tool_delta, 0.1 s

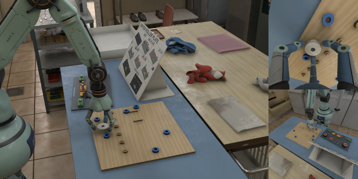R -165 793 1185, 1 100 0, 95 -1 32, 58, tips 0 -37 146, 32 19 146, -32 18 146. Base. Camera 1685, -2 47 88, 100 4 0

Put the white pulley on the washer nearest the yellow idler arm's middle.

R500500500500500500495t500504500i497498500m503498500 B500500500
